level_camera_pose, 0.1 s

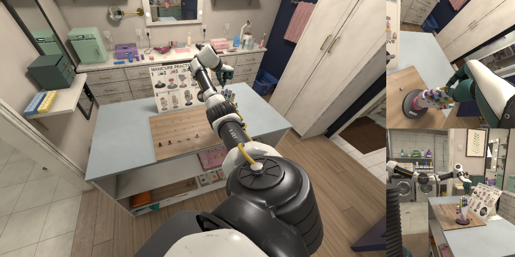R 178 419 739, 23 97 -3, 71 -15 69, 0, tips 15 41 124, 17 53 125, 7 45 63, -11 43 56, -22 42 50. Base. Head -48 46. Camera 677, 1 73 68, 100 -1 0
R545605435523597497571485569000t500500500i500500500m500500500r500500500l500500500 B500500500 E500500

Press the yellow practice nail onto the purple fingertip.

R544605435524597498571484568000t502511496i501490496m500499500r500499500 E501500
